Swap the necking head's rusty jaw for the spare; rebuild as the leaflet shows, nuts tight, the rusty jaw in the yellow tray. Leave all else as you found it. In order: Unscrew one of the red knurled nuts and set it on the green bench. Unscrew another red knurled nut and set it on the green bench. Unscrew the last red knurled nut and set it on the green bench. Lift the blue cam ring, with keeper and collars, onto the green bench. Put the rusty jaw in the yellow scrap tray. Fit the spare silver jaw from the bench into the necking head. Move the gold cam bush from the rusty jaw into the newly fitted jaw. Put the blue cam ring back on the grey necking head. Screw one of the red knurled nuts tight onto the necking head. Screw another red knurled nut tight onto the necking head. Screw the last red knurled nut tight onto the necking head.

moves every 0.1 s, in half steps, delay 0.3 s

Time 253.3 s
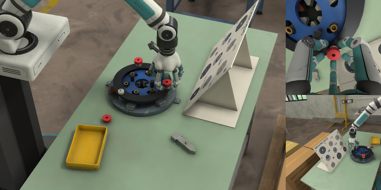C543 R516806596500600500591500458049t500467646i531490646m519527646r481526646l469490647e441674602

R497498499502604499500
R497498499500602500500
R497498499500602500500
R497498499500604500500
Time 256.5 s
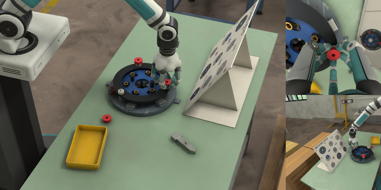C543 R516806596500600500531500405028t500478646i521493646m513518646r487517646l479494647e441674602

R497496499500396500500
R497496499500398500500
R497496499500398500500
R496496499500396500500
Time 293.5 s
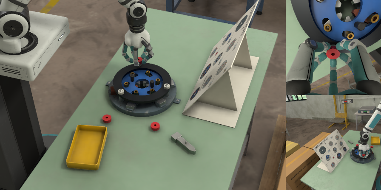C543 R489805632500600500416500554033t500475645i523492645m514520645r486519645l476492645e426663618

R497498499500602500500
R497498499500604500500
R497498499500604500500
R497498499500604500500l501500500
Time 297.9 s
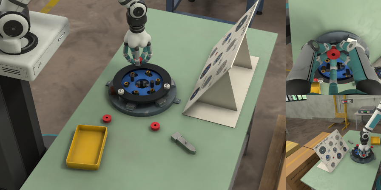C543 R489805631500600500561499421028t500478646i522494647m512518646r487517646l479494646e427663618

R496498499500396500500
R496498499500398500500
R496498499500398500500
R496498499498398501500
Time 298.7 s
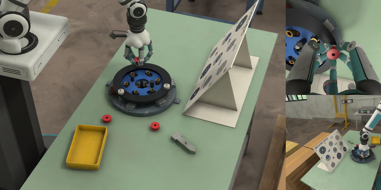C543 R489805632500600500585500553028t500478646i521494647m512519646r487517646l479494646e427663618

R496498499500398500500
R496498499500398500500
R496500499500398500500
R497500497500398500500
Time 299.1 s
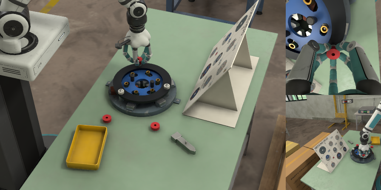C543 R489805632500600500512500599027t500478647i521494647m512518646r487517646l479494646e426663618

R497498497500398500500
R497500499500398500500
R497500499500398500500
R497498499500398500500
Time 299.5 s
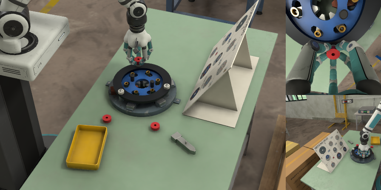C543 R489805632500600500447500585027t500478647i521494647m512518646r487517646l479493646e426663618

R497500499500424500500
R497500499500466500500
hold
hold
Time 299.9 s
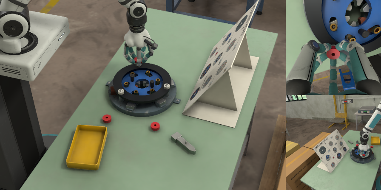C543 R489805632500600500401500513027t500478647i521494647m512518646r487517646l479494646e426663618

Rt500508496i489503494m496490495r507492495l511503495
R497500499500504500500t500502499i497501499m499497499r502498499l503501499
Rt500499500i501500500m500501500r500501500l499500500
R497500499500504500500
R497500499500506500500t500499500m500501500r499500500l499500500
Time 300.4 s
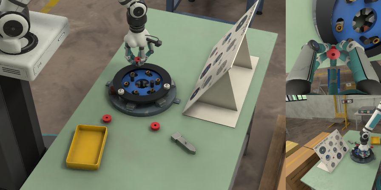C543 R489805632500600500400500497027t500478647i521494647m512518646r487517646l479494646e427663618

R497500499500512500500i501500500r499501500
R497500499500546500500t500497500i503499500m502502500r498503500l497499500
R497498499500584500500t500496500i504499500m502503500r497503500l496498500
R497498499500600500500r498502500
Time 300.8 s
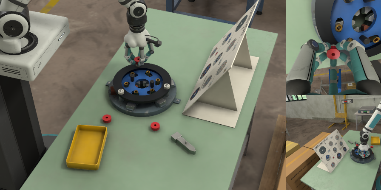C543 R489805632500600500400500500031t500476647i523493647m513520646r487519646l477493647e427663618

R497498499501604497500r499502500l499499500
R497498499499604498500i500499500m501501500
R497498499500602500500m501500500
R497498499500602500500m501500500
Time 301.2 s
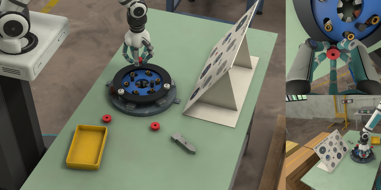C543 R489805632500600500414500551038t500472647i526492647m515522646r484521646l474492647e427663618

R499498498500604500500m501500500
R497498499502604499500
R497498499502602499500
R497498499500602500500
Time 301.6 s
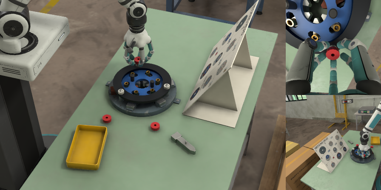C543 R489805632500600500467500594039t500472647i527491647m515522646r484522646l474492647e427663618

R497498499500602500500
R498498501500604500500
R497498499500604500500
R497498499500602500500
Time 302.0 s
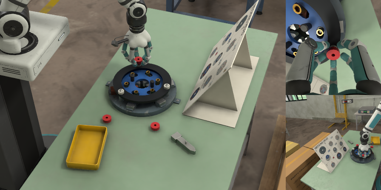C543 R489805631500600500553500585040t500472647i527491647m516523647r484522646l474492647e427663618

R497498499500602500500
R499498498500602500500
R499498498500604500500
R497498499500604500500
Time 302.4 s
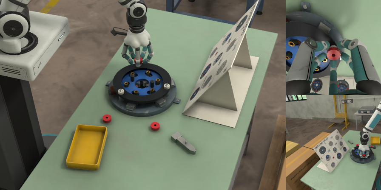C543 R489805632500600500595500532040t500472647i527491647m516523647r484522646l474492647e427663618

R496498499499602498500
R497498499499602498500
R497498499502602499500
R497498499502604499500
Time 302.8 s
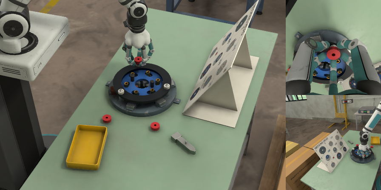C543 R489805631500600500589500454040t500472647i527491647m516523647r484522646l474492647e427663618

R497498499500604500500
R497498499500602500500
R497498499499602498500
R497498499499604498500
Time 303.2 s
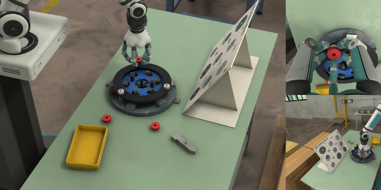C543 R489805631500600500531500405040t500472647i527491647m516523647r484522646l474492647e427663618

R498498501500604500500
R497498499500602500500
R499498498500574500500
R497498499500532500500
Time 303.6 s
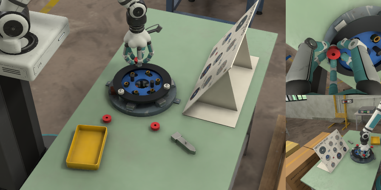C543 R489805631500600500445500417040t500472647i527491647m516523647r484522646l474492647e426663618

R497498499
hold
hold
hold
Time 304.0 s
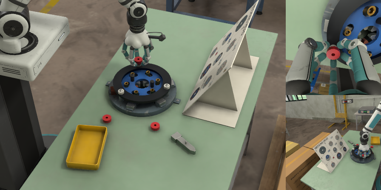C543 R489805631500600500410500457040t500472647i527491647m516523647r484522646l474492647e427663618

hold
hold
R497500499
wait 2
Rt500501500i499500500
Rt500505500i495502500m498497500r502497500l504501500
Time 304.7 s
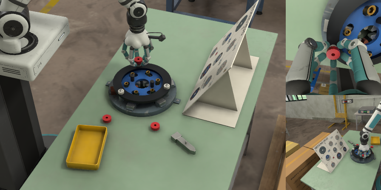C543 R489805631500600500410500456040t500472647i527491647m516523647r484522646l474492647e427663618

R497498499502492499500t500506500i494502500m497496500r503496500l505501500
R497498499502454499500t500506500i494502500l505502500
R497498499500416500500t500501500i498501499r501498500l502501500
R497498499500400500500t500504498i494501497m498497498r502497498l505502498
R497498499500396500500t500507496i489502495m495493496r505493496l509503495
R497498499500396500500t500508496i488503494m495492495r505492495l511503494
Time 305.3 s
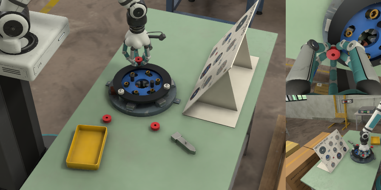C543 R489805631500600500418500443032t500476647i523493648m514520647r486519647l477492647e427663618

R496496499500396500500l510503495
R496496499500398500500
R497496499500398500500
R497496499500396500500
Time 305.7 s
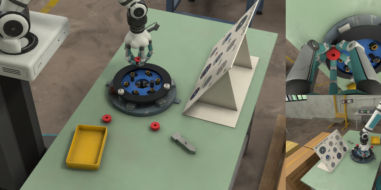C543 R489805631500600500482500402029t500478646i522494647m513518646r487518646l479493646e427663618

R496496499500396500500
R496496499500396500500
R497496499500396500500
R497496499500396500500
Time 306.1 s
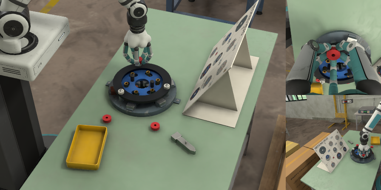C543 R489805631500600500557500418029t500478646i522494647m513518646r487518645l479493646e427663618

R497496499500398500500i489501495r505493496
R497496499500398500500
R497496499500396500500
R497496499500396500500
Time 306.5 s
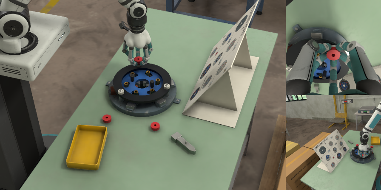C543 R489805632500600500599500484029t500478646i521494646m513519646r487518646l478493646e427663618

R497496499500396500500
R497496499500396500500
R497496499500398500500
R497496499500398500500
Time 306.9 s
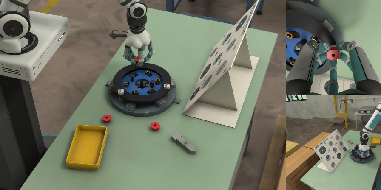C543 R489805632500600500581500559029t500478646i521494647m513519646r487518646l478493646e427663618

R497496499500396500500
R496496499500396500500
R496496499500396500500
R497496499500396500500
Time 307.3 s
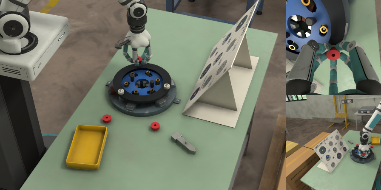C543 R489805632500600500515500599029t500478646i521494647m513518646r487518646l478493646e427663618

R497496499500396500500
R497496499500398500500
R497498499500398500500m496494497r504494497l511502495
R497498499500396500500
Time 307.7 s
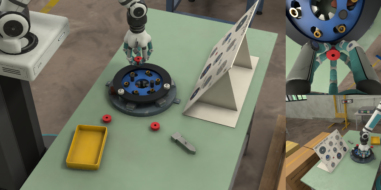C543 R489805632500600500447500585028t500478646i521493646m513518645r487518645l478493646e427663618

R497496499500424500500
R497492499502468499500
R497492499
R497494499500500500500t500506497i491502496m497495498r503495498l509501496
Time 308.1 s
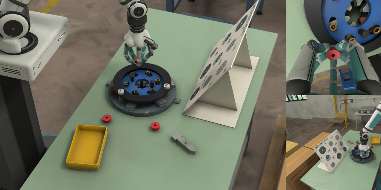C543 R489805632500600500403500522028t500478646i521493647m513518645r487518645l478493646e427663618

Rt500505497i492501496m498497498r502497498l508501496
hold
Rm498496498r502496498
R496486499499516498500t500505498
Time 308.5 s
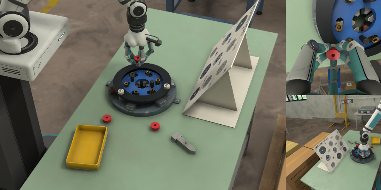C543 R489804632500600500400500498029t500478646i521493647m513518645r487518645l478493646e426662618

R496468501499542498500
R493464515500566500500
R486472532500582500500
R480482545500586500500t500506497i490502495m496494497r504494497l510501495
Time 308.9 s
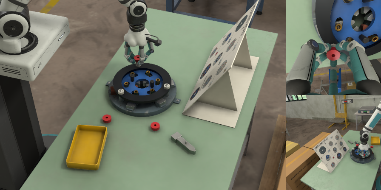C543 R489803632500600500400500503029t500478646i521493646m513519646r487519645l478493646e425662618

R476490553502588499500t500507497i489502495m496493497r504493497l511502495
R475500555502588499500
R476510555500586500500
R478520552501586502500
